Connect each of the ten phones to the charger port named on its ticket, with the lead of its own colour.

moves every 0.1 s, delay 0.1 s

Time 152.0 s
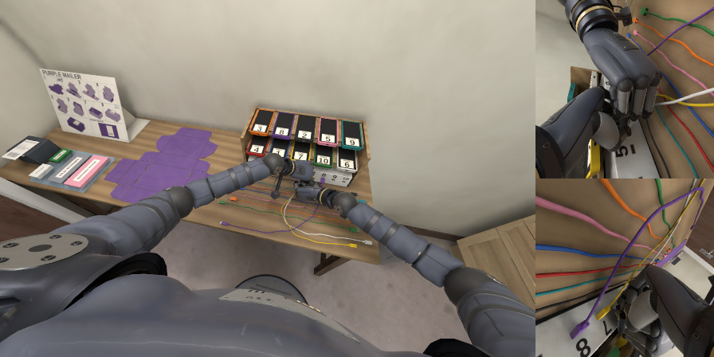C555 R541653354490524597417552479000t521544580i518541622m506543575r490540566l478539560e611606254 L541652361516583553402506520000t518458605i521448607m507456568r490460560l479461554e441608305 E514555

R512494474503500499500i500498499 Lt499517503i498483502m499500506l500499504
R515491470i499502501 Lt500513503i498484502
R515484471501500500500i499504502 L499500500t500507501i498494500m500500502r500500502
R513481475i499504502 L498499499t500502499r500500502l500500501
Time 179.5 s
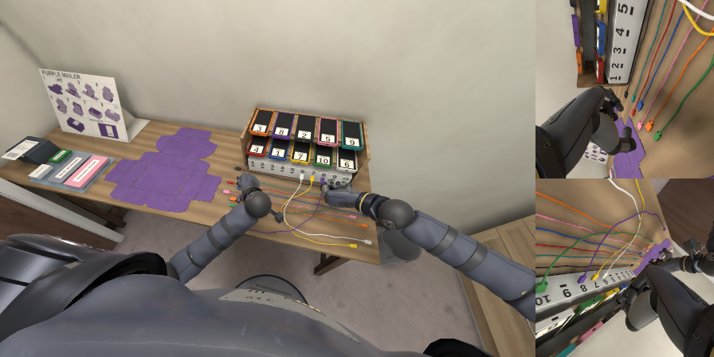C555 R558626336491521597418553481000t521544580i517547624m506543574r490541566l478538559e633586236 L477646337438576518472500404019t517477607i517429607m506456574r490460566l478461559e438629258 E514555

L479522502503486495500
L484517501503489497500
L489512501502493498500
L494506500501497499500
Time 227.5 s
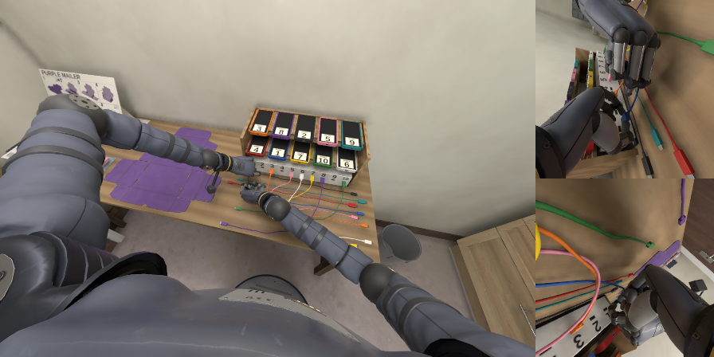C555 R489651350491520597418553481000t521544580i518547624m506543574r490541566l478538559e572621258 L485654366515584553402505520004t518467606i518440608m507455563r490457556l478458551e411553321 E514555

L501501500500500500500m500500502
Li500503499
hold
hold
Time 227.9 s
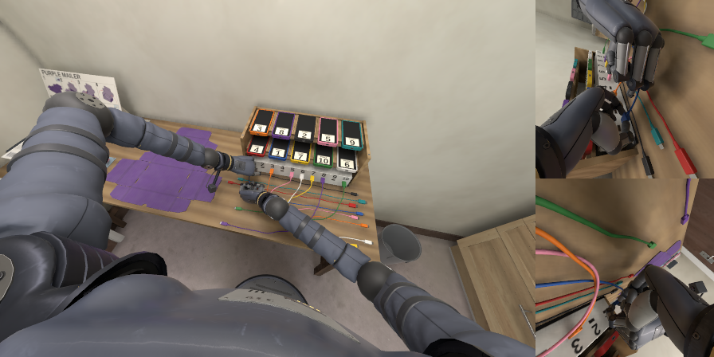C555 R488652351491521597418553481000t521544580i518547624m506543574r490541566l478538559e571621259 L485654367515584553402505520004t518467606i518440608m507455565r490458557l479459552e413552322 E514555

L500500501500501502500
R500500501 L500499502501502505500
R500500503 L501498502502502506500e502496501
R500500505 L501500501501502506500
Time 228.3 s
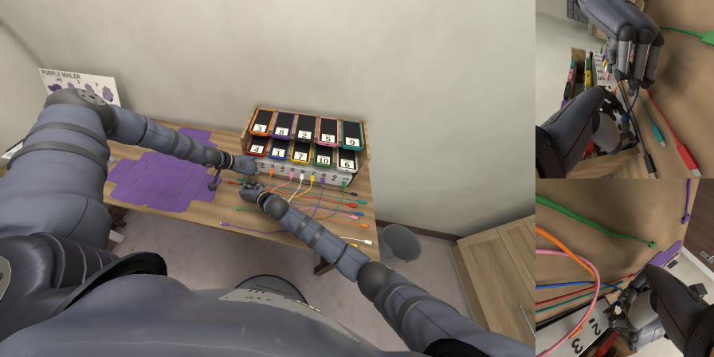C555 R488652352491521597418553481000t521544580i518547624m506543574r490541566l478538559e571621259 L485654368512584553402500522004t518467606i518440608m507455565r490458557l479459552e415551322 E514555

R499500508 L500500503
R498500511 L501499505500501501500e505498502
R498501513 L501500506e503500501
R498501513 L501500505e503500501
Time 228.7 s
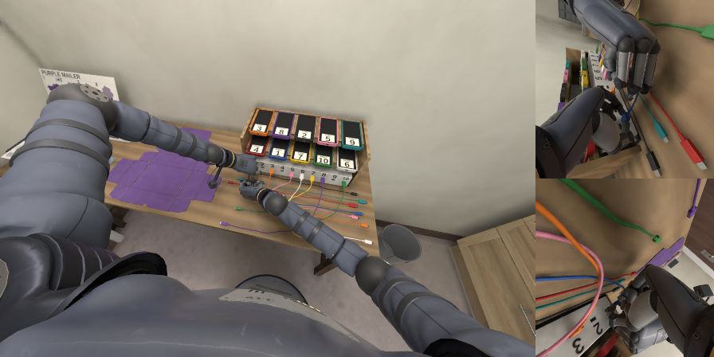C555 R487652355491521597418553481000t521544580i518547624m506543574r490541566l478538559e570620262 L485654369510584553403496524004t518467606i518440608m507455565r490458557l479459552e417549324 E514555

R498500511 L501500504e504501502
R499500509 L501500502e502502501
R499500509 L501499502e502501501
R499499508 L501499502e501499500
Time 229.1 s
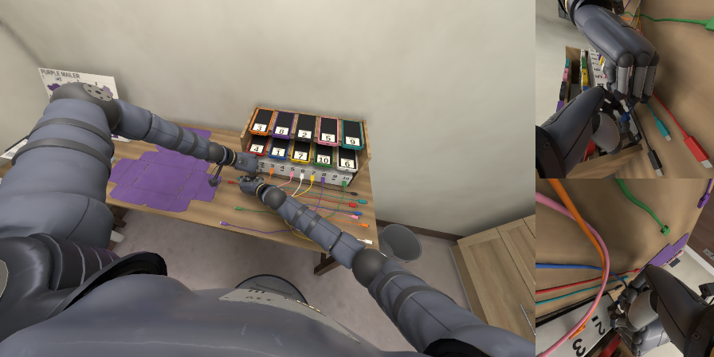C555 R487652360491521597418553481000t521544580i518547624m506543574r490541566l478538559e568618266 L486653371510584553403496524004t518467606i518440608m507455565r490458557l479459552e418549324 E514555

R499500506i500501500 Le502501501
R499500505
R500501505 L500500500
R501499505 L501499502
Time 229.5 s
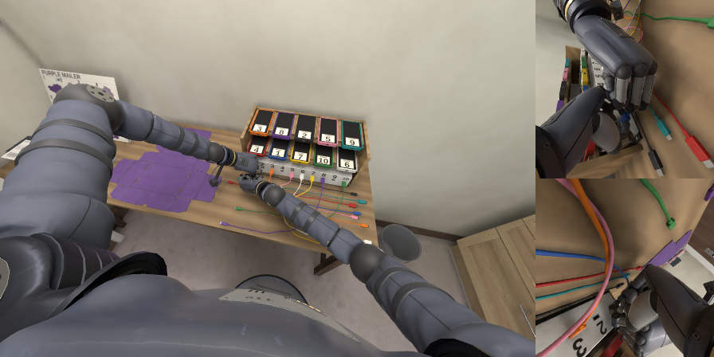C555 R486653363491521597418553481000t521544580i518546624m506543574r490541566l478538559e567616269 L486654371510584553403496524004t518467606i518440608m507455565r490458557l479459552e418550324 E514555

R502499505i499502501
R502499506 L500500501
R503498508i499502501
R504498510 L501500502
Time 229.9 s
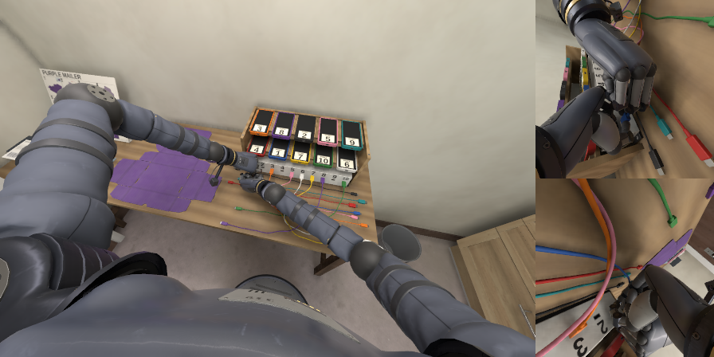C555 R486653364490521597418553480000t521544580i517547624m506543574r490541566l478538559e567615271 L486654372510584553403496524004t518467606i518440608m507455565r490458557l479459552e419550325 E514555

hold
hold
Ri500502500 Lt499496498i501504498
Lt499495497i501505497m500500499
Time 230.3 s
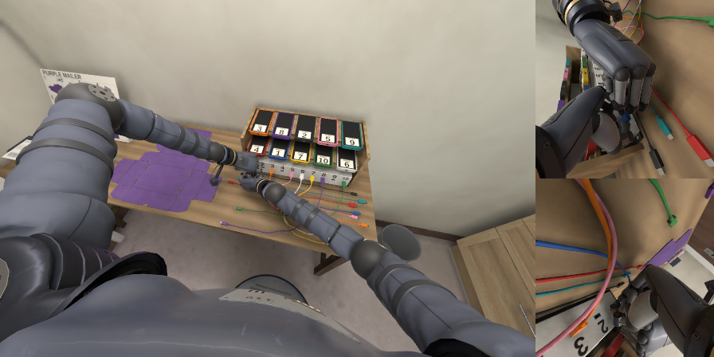C555 R487653364490521597418553480000t521544580i517548624m506543574r490541566l478538559e568615271 L486654372510584553403496524004t518467606i518440608m507455565r490458557l479459552e419550325 E514555

R503498509 Lt499493497i501506497r500499499l500499499
R502499504i499503501 Lm500500498
R501499498 Lt500492496i501507496
R501500491
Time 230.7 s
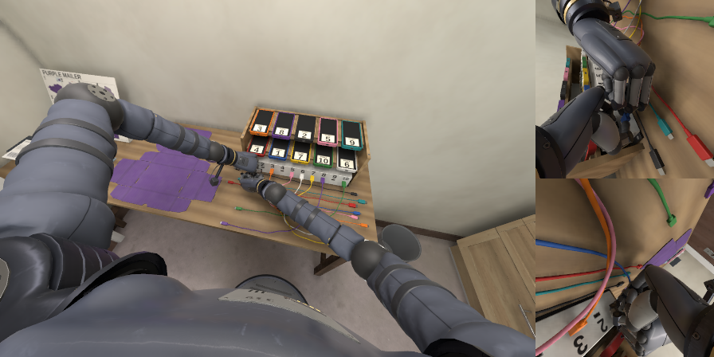C555 R487653364490521597418553480000t521544580i517548624m506543574r490541566l478538559e568615271 L486654372510584553403496524004t518467606i518440608m507455564r490457557l478458551e419550325 E514555

R501501483i500501500 L500501501
R502501479 L499500497
R503500478i500501500 L499500494
R503500482i500502501 L498501492t500493497i501506497r499500499
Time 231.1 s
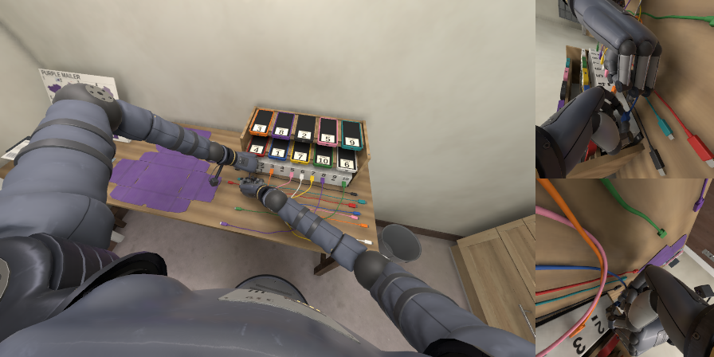C555 R487653357491521597418553481000t521544580i517547624m506543574r490541566l478538559e569618265 L486654371510584553403496524004t517467606i518440608m507455563r490457557l478458551e418550324 E514555

R503500486i500502501 L498500492t500496498i501504498
R501500493 L498500492i501503499m500500501r499500500
Ri499500500 L498500493r500500501l501501501
R500500500i500499500 Lm500500502
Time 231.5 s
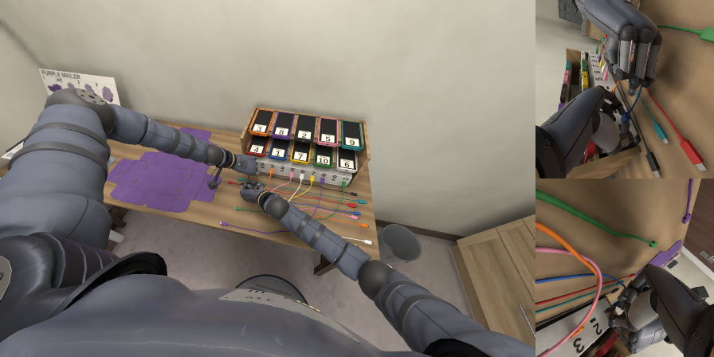C555 R488653352491521597418553481000t521544580i517548625m506543574r490541566l478538559e572621260 L485654368510584553403496524004t517467606i519440608m507455563r489457556l478458551e415551323 E514555

L500500498t500497499
hold
hold
L500501502500499497500
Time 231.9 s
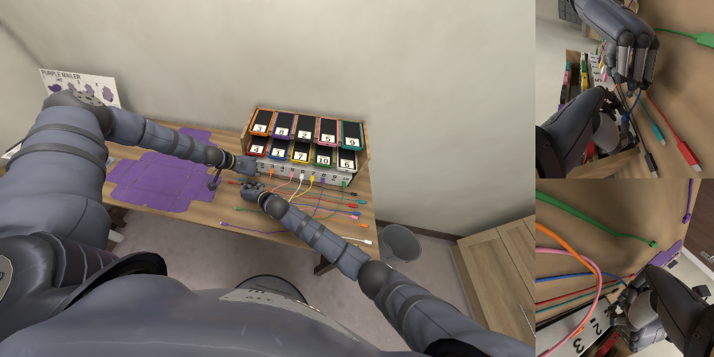C555 R488653352491521597418553481000t521545580i518547624m506543574r490541566l478538559e572621260 L485654367510584553403496524004t517467606i519440608m507455565r490457557l479459552e413552322 E514555

L501502504500499494500
L501501505500499495500
L501500506
L502500505
